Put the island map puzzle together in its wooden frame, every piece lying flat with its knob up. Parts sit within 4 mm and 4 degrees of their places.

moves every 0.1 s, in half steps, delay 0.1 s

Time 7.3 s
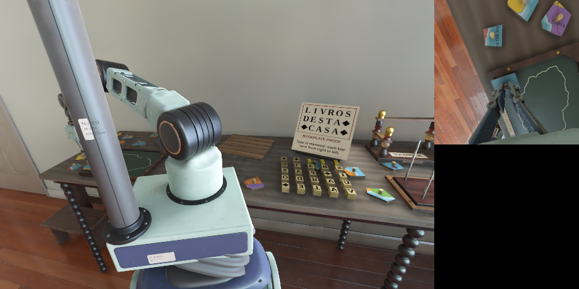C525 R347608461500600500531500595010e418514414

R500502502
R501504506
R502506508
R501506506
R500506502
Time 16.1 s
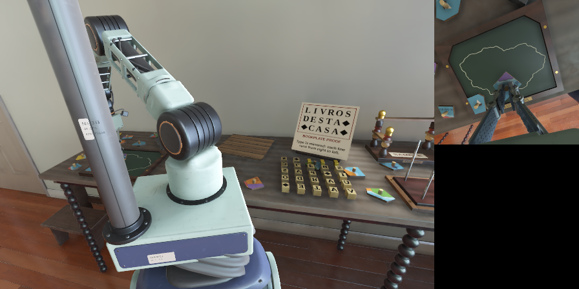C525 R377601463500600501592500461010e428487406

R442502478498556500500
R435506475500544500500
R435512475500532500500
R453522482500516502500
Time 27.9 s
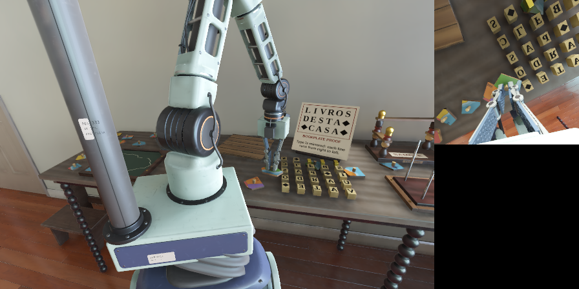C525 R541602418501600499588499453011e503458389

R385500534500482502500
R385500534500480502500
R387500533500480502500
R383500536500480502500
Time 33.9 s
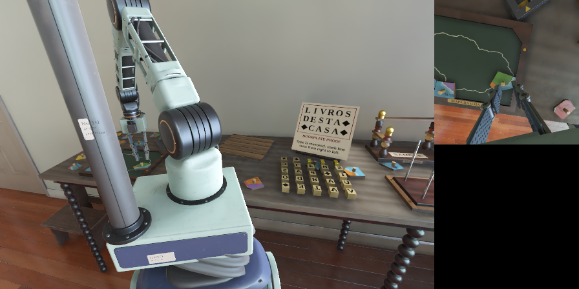C525 R409603458501600500598499517030e446473406

R619496492500520500500
R623500493500528498500
R625500493500534498500
R623500491500540498500
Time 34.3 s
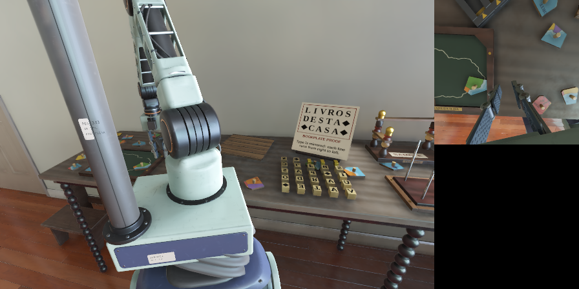C525 R434601456500600500600500503030e458466403

R623500491498544498500
R625500491498546500500
R623500493500546500500
R625502491500544498500
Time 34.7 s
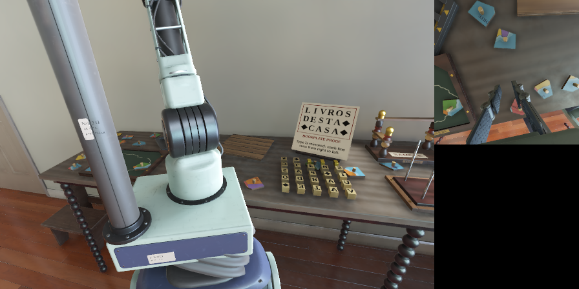C525 R461601454500600499596500471030e468462401

R623502491500544498500
R625500493500546498500
R623500493500546498500
R625500491500546498500
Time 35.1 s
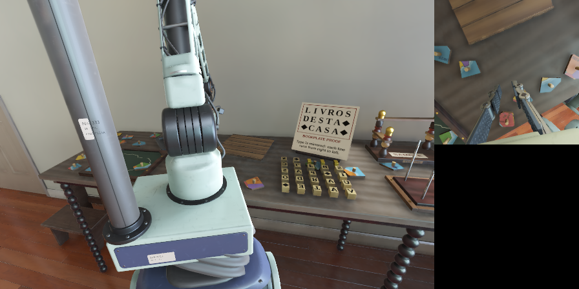C525 R488602452500600499580500440030e478461401

R627500490500546498500
R623500491500544498500
R625502491500546498500
R627502490500546498500
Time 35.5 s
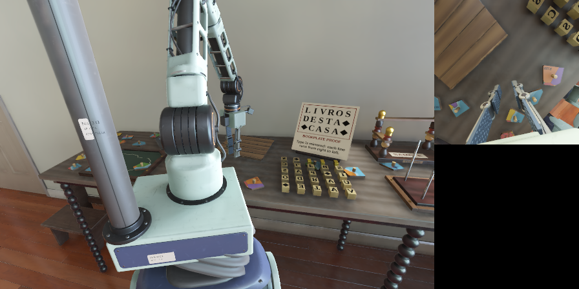C525 R514601450500600499555499416030e487463404

R623500491500544500500
R625500491500546498500
R625502491500546498500
R623502491502544498500
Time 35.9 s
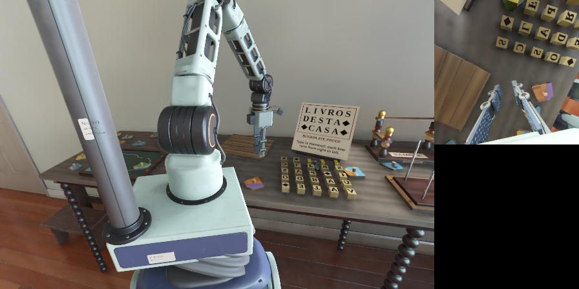C525 R542602448499600499523499403030e498467408

R625500491502542500500
R627500490500540500500
R623500491500534498500
R619502490502528498500
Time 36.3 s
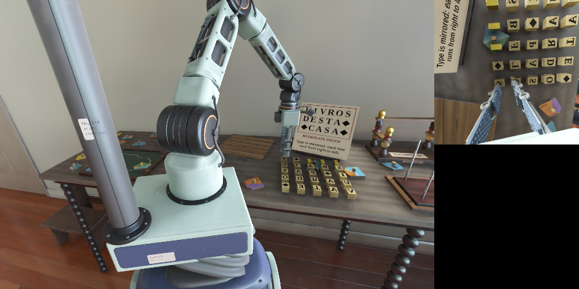C525 R569602446499600499491499400030e511476413

R605502491502518498500
R592506492500510498500
R569514497
R545518498502502500500
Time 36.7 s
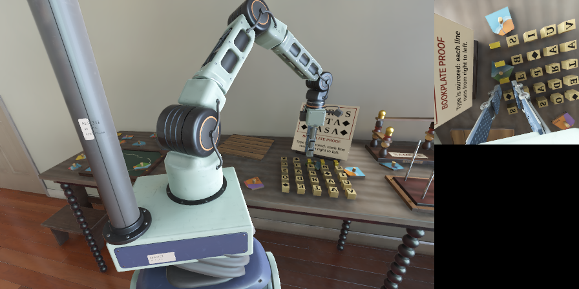C525 R594603444499600498475498403030e527488416

R520512500
R506504501
R500500500
R500500500500500498500
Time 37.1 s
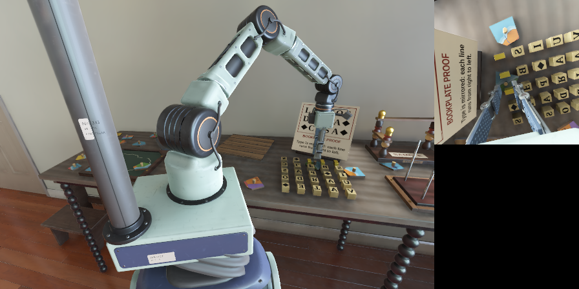C525 R598605444499600499475499403030e529490416

hold
hold
hold
R500504500
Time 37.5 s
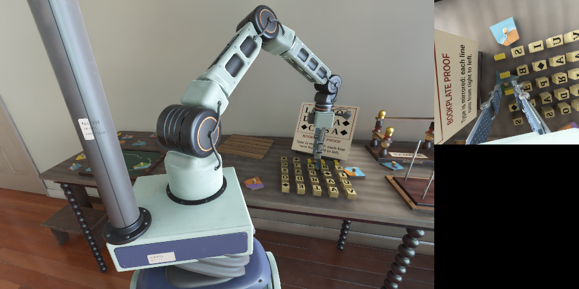C525 R598605444500600499475499403030e529490416

R498510500
R498512500
R500512500
R500512500
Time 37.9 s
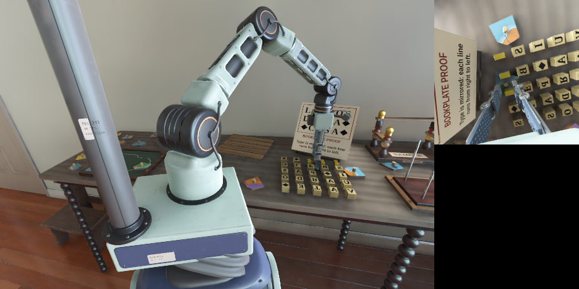C525 R598607444500600499475499403030e529490416

R500512502
R500510502
R500510500
R500512500
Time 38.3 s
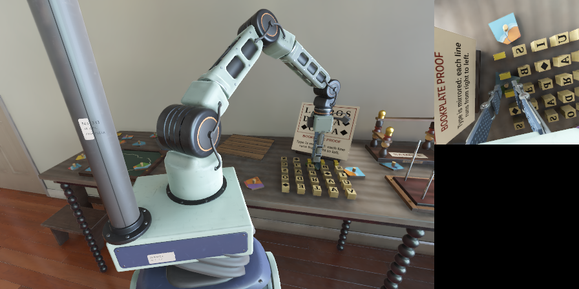C525 R598609444500600499475499403030e530492417

R498512500
R500512500
R500512500
R500510500
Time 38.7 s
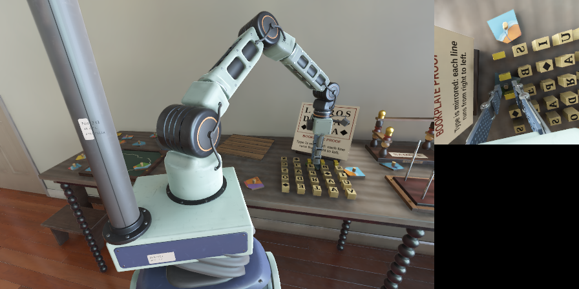C525 R598612444500600499475499403030e530493417

R500510500
R500510500
R500510500
R500506500
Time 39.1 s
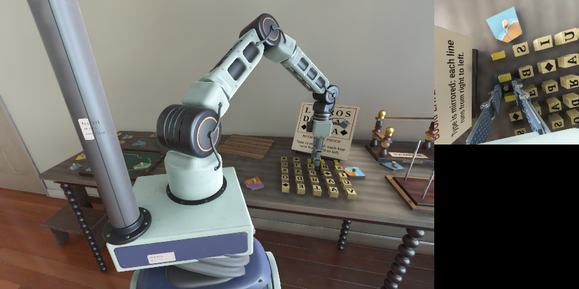C525 R598614444500600499475499403030e531494418

hold
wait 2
R500500500500500500477
hold
hold
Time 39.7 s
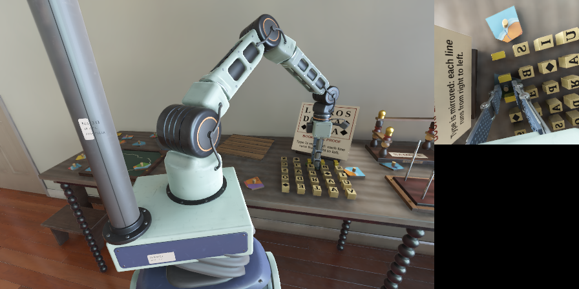C525 R598615444500600499475499403029e531495418

hold
hold
hold
hold
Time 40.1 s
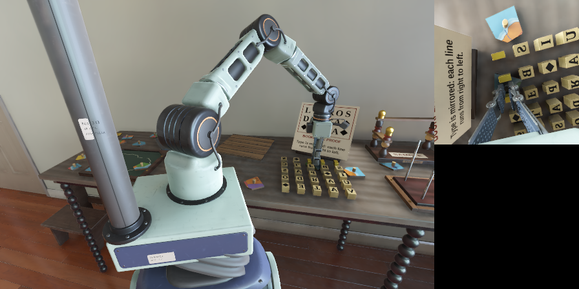C525 R598615444500600499475499403011e531495418

hold
R501500504
R502500508
R502500510
R503500512
R503500512
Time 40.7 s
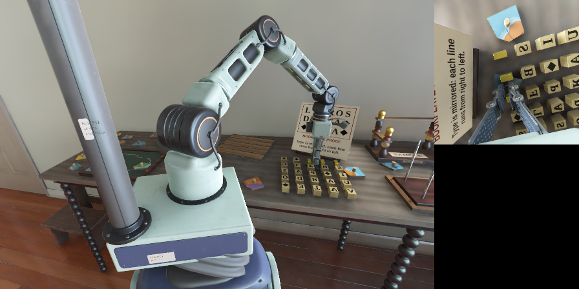C525 R598615445500600499475499403011e531495418

R502500508
hold
hold
R505500511
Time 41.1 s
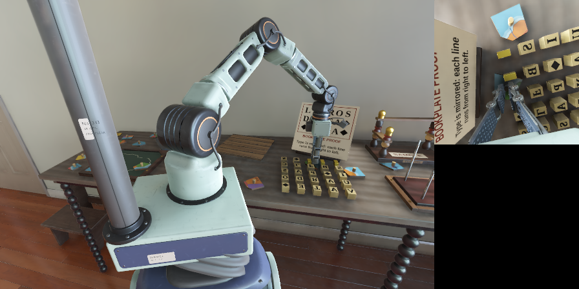C525 R599615447500600499475499403011e531496419

R507500523
R507500533
R508496535
R507480523
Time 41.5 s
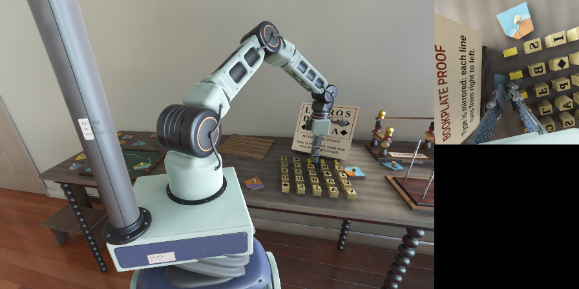C525 R600615452500600499475499403011e532500421

R504458509
R496448501502500500500
R485450499
R458462503
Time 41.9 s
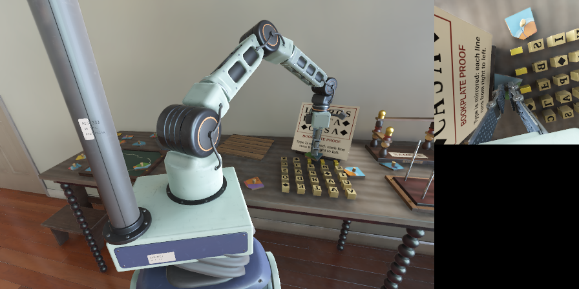C525 R600607454500600500475500403011e531497420

R428476508
R402488511498498500500
R386496511498496500500
R379500510498494500500
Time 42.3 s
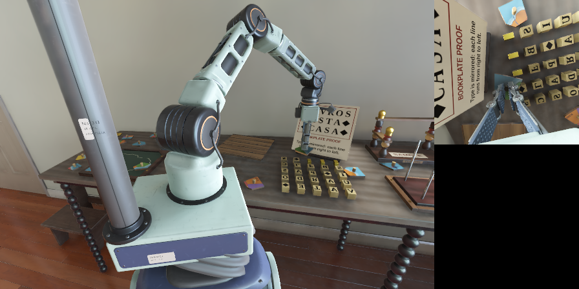C525 R586601456500600500475500403011e520487419

R381500510500492502500
R380500512500490502500
R382498512498490500500
R382500512498490500500
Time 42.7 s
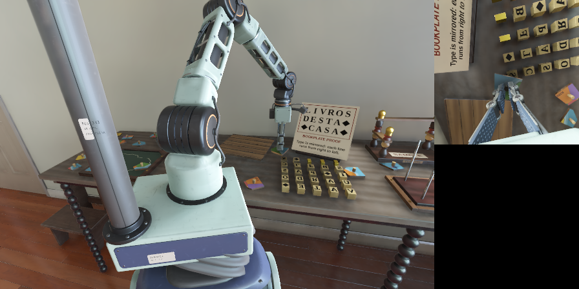C525 R557601458501600500482500402011e501475417

R377500511498488502500
R379500510500488502500
R377500511500488502500
R381500510500490500500
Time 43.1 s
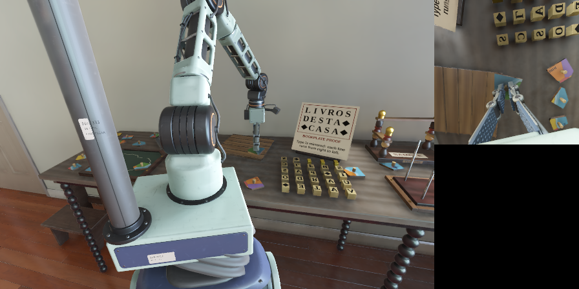C525 R534601460500600500489500401011e491471414

R380500512500490500500
R380498512498488502500
R379500510498488502500
R377500511500488502500
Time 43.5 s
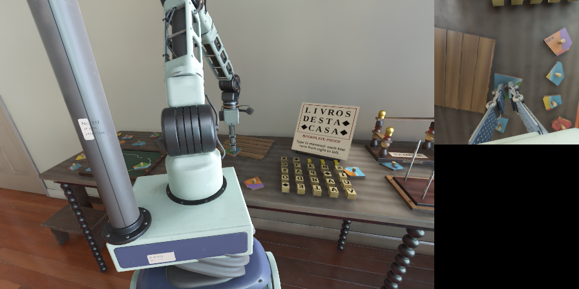C525 R508601463501600500498500400011e478468411

R379500510500488500500
R381500510500490500500e440504489
R377500511500490502500
R377500511500488502500
